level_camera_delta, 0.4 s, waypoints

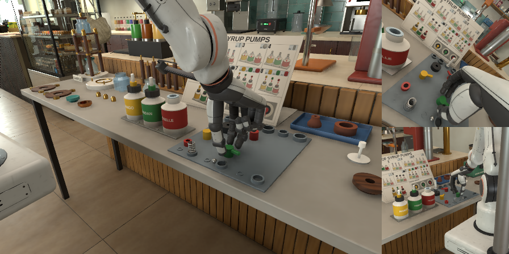R 82 302 555, 0 100 0, 67 1 75, 33, tips 21 39 176, 34 94 178, 9 94 178, -14 57 94, -30 56 85. Base. Camera 338, -2 41 91, 100 4 0

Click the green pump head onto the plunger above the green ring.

R499510500500500500489t501505500i500494500m500492500l500500499 B500500500
